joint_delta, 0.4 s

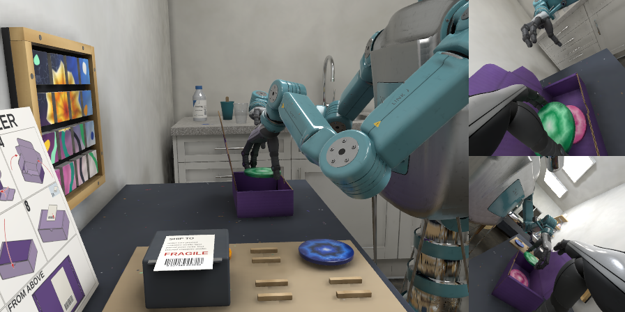R joints 19 45 9 87 115 -98 -75, 409 -319 150, 4 56 -83, 9 82 56, 96, tips 16 -36 107, 21 129 107, 4 130 108. L joints 50 4 -61 104 30 -80 18, 419 -106 98, 2 -2 -100, -57 82 -3, 90, tips 14 11 123, 21 -93 126, 4 -94 125. Torso joints 299. Base. Camera 468 878 322, 2 -98 -18, -100 -2 -2

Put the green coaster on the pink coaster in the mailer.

R500500500500501500500500t500500500i500500500m500500499 L518449495425499525488485t501474504i499517500m501511499 B500500500
